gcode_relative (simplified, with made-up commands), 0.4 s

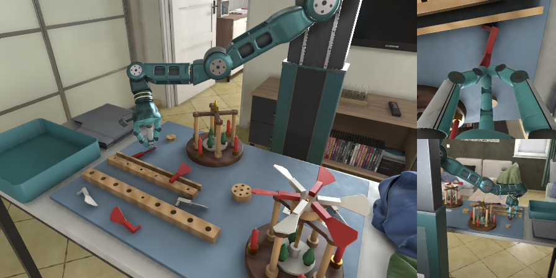R 412 -416 51, 0 0 -100, -63 -78 0, 2, tips 0 -7 153, 9 5 153, -9 5 153. Base. Camera 1016 177 566, -74 -43 -52, -51 86 1

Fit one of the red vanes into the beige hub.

G91 G1 X0.2 Y13.1 Z-12.9 A0.0 B0.0 C0.0 S0.0
M100 (thumb) 0.0 3.3 -1.1
M100 (index) -4.6 -2.5 -2.1
M100 (middle) 4.3 -3.4 -2.6
